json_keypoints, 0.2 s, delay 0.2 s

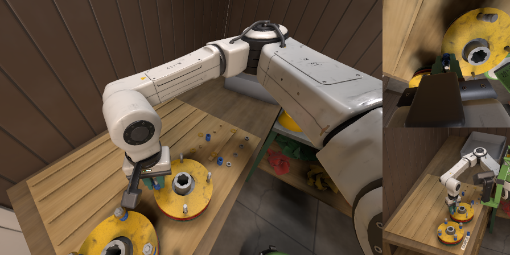R 674 53 925, 0 0 -100, -68 -73 0, 20. Base. Camera 493 130 1300, 44 -56 -70, -79 -62 0
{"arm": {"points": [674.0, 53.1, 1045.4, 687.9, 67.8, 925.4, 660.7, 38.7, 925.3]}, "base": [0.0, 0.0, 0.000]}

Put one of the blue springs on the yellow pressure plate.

{"arm": {"points": [673.8, 53.1, 1045.8, 692.9, 73.3, 925.9, 655.5, 33.2, 925.7]}, "base": [0.1, 0.0, 0.000]}
